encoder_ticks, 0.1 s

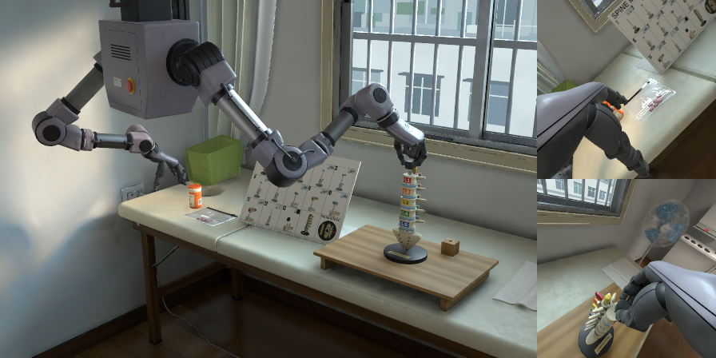R joints 19 36 102 11 -91 60, 540 -515 351, 17 12 -98, 56 -83 0, 15, tips 16 31 124, 22 61 125, 5 60 125, -12 43 55, -28 41 50. L joints -53 13 133 0 -43 13, 201 305 145, 0 0 -100, -100 0 0, 96, tips 15 12 123, 26 -105 124, 5 -106 125, -16 -106 122, -40 -102 103. Torso joints 470. Base. Camera -850 -1684 866, 57 76 -30, 80 -61 -1
2263,2452,3208,2174,1018,2736,15,16,31,124,22,61,125,5,60,125,-12,43,55,-28,41,50,1441,2198,3563,2045,1561,2201,96,15,12,123,26,-105,124,5,-106,125,-16,-106,122,-40,-102,103,470,0,0,2048

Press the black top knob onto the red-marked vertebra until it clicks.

2271,2440,3194,2161,1024,2728,0,18,53,116,21,51,122,5,47,118,-12,43,55,-28,41,50,1441,2198,3563,2045,1561,2201,96,15,12,123,26,-105,124,5,-106,125,-16,-106,122,-40,-102,103,470,0,0,2048
